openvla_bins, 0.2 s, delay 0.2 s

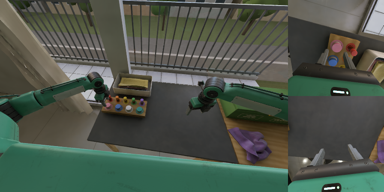R 295 92 612, 0 61 79, 99 -12 9, 80. L -269 40 750, 0 62 78, 8 -78 62, 51. Base. Head 5 52. Camera 721, 0 -61 -79

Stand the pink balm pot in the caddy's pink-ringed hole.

128 128 128 128 128 128 185 121 129 101 128 128 128 200 128 128 128 128 128
